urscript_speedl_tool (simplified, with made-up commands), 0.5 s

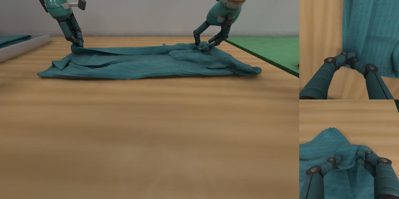R 226 115 478, 1 83 56, 100 -1 0, 38, tips 0 -28 146, 12 27 146, -12 27 147. L -283 117 460, 1 99 16, 15 16 -98, 0, tips 0 -1 143, 12 8 142, -12 -11 145. Base. Head 0 42. Camera 160, 0 67 74, 100 0 0

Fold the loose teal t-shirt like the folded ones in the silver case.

right: speedl(in_tool([0.003, 0.000, -0.005, 0.00, 0.00, 0.00]), a=5)
right: rq_move(178)
right: set_thumb([0.000, 0.000, 0.000])
right: set_index([0.000, 0.000, 0.000])
right: set_middle([0.000, 0.000, 0.000])
left: speedl(in_tool([0.000, 0.000, 0.000, 0.00, 0.00, 0.00]), a=5)
left: rq_move(255)
left: set_thumb([0.000, 0.000, 0.000])
left: set_index([0.000, 0.000, 0.000])
left: set_middle([0.000, 0.000, 0.000])
set_base([0.000, 0.000, 0.000])
set_head([0.00, 0.00])
